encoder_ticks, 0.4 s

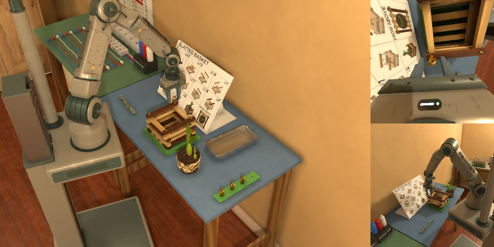R joints -52 33 -39 119 33 39 65, 470 148 151, 1 0 -100, -96 -27 -1, 42. Torso joints 571. Base. Camera 54 -1263 1298, 24 71 -66, 94 -33 -2
1459,2421,1602,3401,2421,2490,2792,42,571,0,0,2048

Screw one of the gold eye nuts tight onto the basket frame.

1599,2378,1774,3400,2277,2453,2276,42,571,0,0,2048
